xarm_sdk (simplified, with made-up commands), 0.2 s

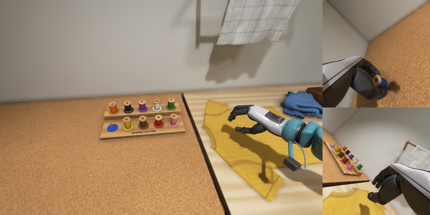R 545 -260 897, 49 33 -81, 67 46 59, 24, tips 15 27 124, 21 66 125, 4 66 125. L 415 732 835, 0 0 -100, -81 -58 0, 45, tips 15 -17 124, 21 -77 126, 4 -76 125. Base. Head 0 40. Camera 202 0 1259, 76 0 -64, 0 -100 0
right.set_servo_cartesian([545.1, -259.7, 896.6, 144.2, 0.2, 124.2])
right.set_gripper_position(213)
right.move_thumb(14.9, 27.3, 124.2)
right.move_index(21.1, 66.3, 125.4)
right.move_middle(4.0, 66.4, 125.4)
left.set_servo_cartesian([415.1, 732.0, 835.2, -180.0, -0.1, -54.5])
left.set_gripper_position(396)
left.move_thumb(15.3, -16.7, 124.5)
left.move_index(21.1, -76.5, 125.7)
left.move_middle(3.8, -76.4, 124.8)
base.move(0.0, 0.0, 0.0)
head.move(0.0, 40.1)

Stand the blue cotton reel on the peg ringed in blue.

right.set_servo_cartesian([545.0, -259.7, 896.7, 144.2, 0.3, 124.2])
right.set_gripper_position(214)
right.move_thumb(14.7, 26.6, 124.4)
right.move_index(20.9, 66.7, 125.0)
right.move_middle(4.0, 66.3, 125.4)
left.set_servo_cartesian([415.1, 732.0, 829.2, -179.9, -0.1, -54.4])
left.set_gripper_position(399)
left.move_thumb(14.6, -17.2, 124.5)
left.move_index(21.1, -76.6, 125.7)
base.move(-0.1, 0.0, 0.0)
